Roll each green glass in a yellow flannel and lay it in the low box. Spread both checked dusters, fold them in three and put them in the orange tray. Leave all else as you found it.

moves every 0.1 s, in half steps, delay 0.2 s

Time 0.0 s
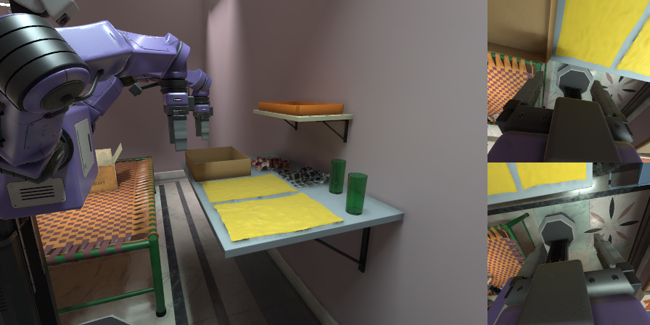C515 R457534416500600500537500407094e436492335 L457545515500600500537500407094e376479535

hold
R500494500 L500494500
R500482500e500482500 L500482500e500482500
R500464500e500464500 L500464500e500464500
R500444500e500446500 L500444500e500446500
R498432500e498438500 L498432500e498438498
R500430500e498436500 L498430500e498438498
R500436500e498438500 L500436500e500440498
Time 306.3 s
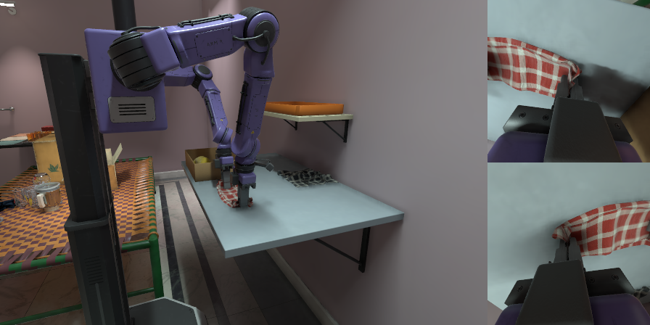C515 R498596465494599515463484591007e508463428 L481597506506599484464517592007e450484568

hold
R500500500 L500500502
R500496500 L499494504
R500486500 L497484507502498500500
R500476502e495482493 L498472509
R500466502 L498460509504500501500
R502458502498500500500 L498452509
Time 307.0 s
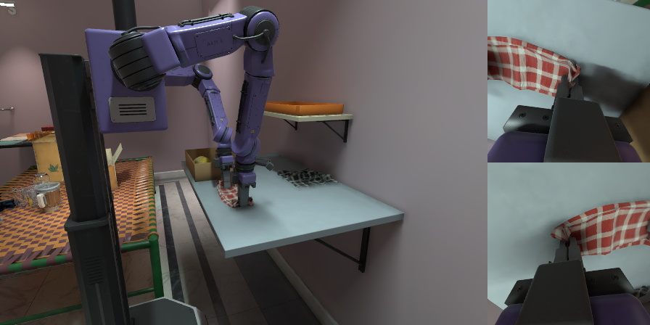C515 R498595465494599515463484591007e507463428 L481596507506599484463517591007e450483568

R504448501 L502442510
R506440501 L502438510502500502500e480456514
R507440503498500500500 L504442509e480462512
R505448503 L503450508e483470509
R502468502 L503468506e491480504
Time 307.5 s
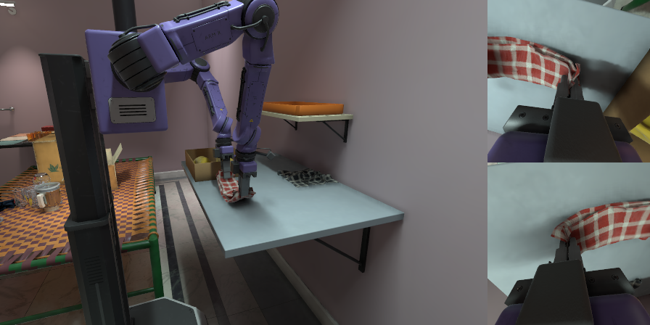C515 R499584465494599514463485592007e506454421 L481584509505599486463515592007e446473570

Le496490501
R500496500
L500500500
L500500500502500500500
hold
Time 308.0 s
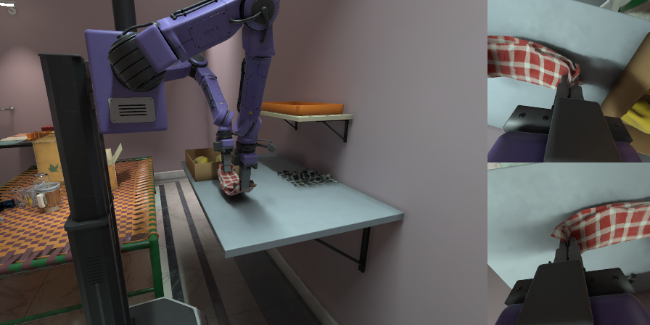C515 R499580465494599513463485592007e506452417 L481580510505599486463514592007e445471571

hold
hold
R498510498 L493510497
R493520497498500498500 L487520494
R487536494 L476534492502500502500
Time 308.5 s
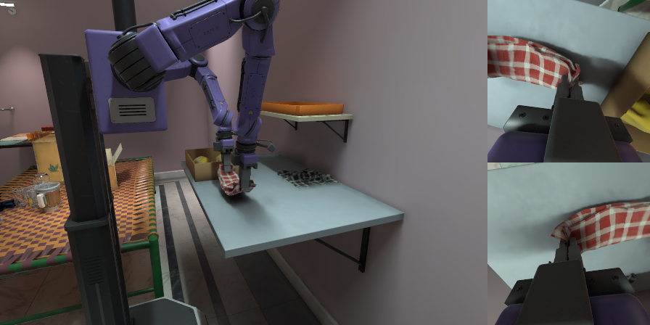C515 R499580465494599513463485592007e506452417 L481580510505599487463514592007e445471571

R482546493 L472544491505500503500e518528488
R482550491498500498500 L472548491507500503500
R484550491496500499500 L472548491507500503500
R486546492495500497500 L476544492506500501500
R487542494495500497500e494528542 L478542492506500501500
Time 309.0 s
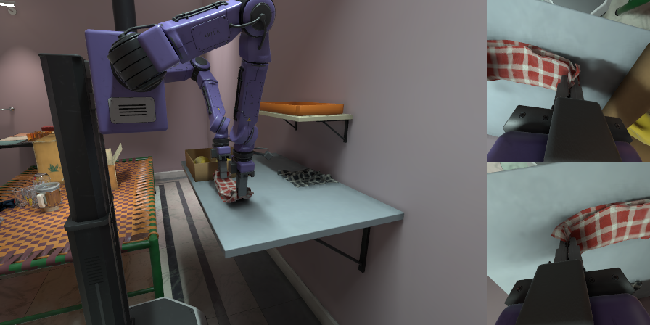C515 R496589464495599512463487592007e504455429 L476588508503599490463510592007e449475568

R491532496495500497500e499526527 L482534493504500501500
R495524495496500499519 L487526496504500501519
R500512490 L491514506
R503506485498500500518 L490506514500500502526
R507500482 L491500518500500500500
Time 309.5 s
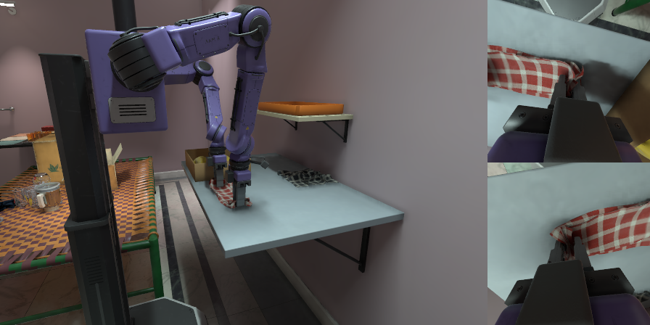C515 R494595463497600509463491592026e503460434 L473595507503600493463507593026e452479565

R507494482 L491494518
R507476484495500497500 L495478515504500501500
R510458488491500496500 L501460514507500503500e492464503
R518446497487500494500 L510444512511500504500e495456497
R527442503487500494500e496460466 L525440514511500504500
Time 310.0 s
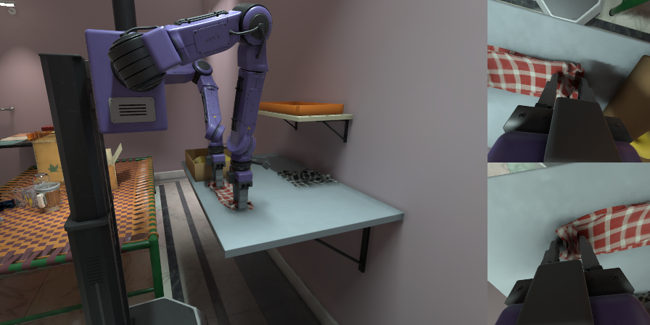C515 R496593460498600506463493593042e502457434 L472593511502600495463505593041e450477567

R542450505e510478445 L555450512
R553462500e519490438 L577466510
R544480498e519502450 L570482503
Re511504472
L514496499
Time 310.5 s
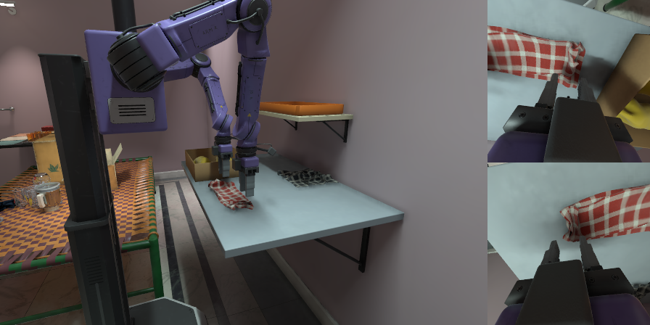C515 R504583460500600501463500593042e504452424 L482584513500600500463500593041e450471565

R500498500 L500498502500500500500
hold
hold
hold
hold
